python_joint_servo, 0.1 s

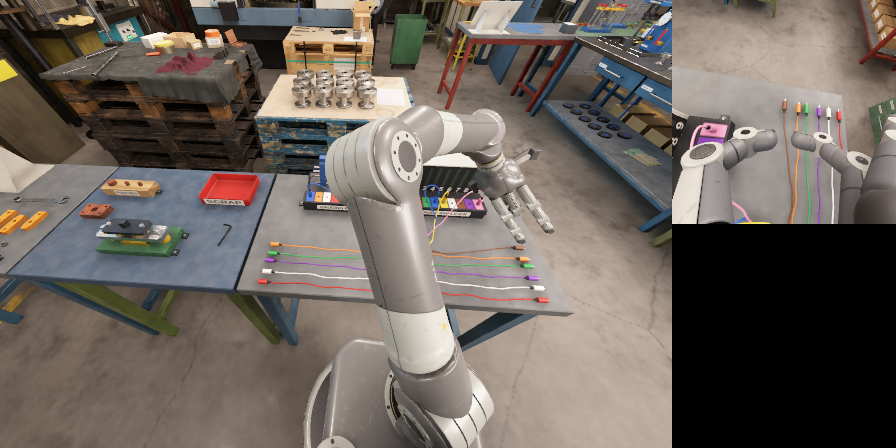R joints -45 40 -76 103 -15 58 133, 553 -274 180, -4 -66 -75, -98 -11 14, 16, tips 0 -20 158, 30 125 157, 0 19 160, -30 124 158. Torso joints 672. Base. Camera 16 167 676, 63 9 -77, 14 -99 0
arm.servo_j([-0.779, 0.700, -1.335, 1.803, -0.259, 1.011, 2.313])
arm.gripper.move(0.016)
arm.move_thumb(0.000, -0.020, 0.158)
arm.move_index(0.030, 0.125, 0.157)
arm.move_middle(0.000, 0.019, 0.160)
arm.move_ring(-0.030, 0.124, 0.158)
torso.move(0.672)
base.move(0.000, 0.000, 0.000)

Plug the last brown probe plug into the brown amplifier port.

arm.servo_j([-0.646, 0.749, -1.257, 1.827, -0.184, 0.885, 2.333])
arm.move_index(0.030, 0.124, 0.157)
arm.move_middle(0.000, 0.018, 0.160)
arm.move_ring(-0.030, 0.125, 0.157)
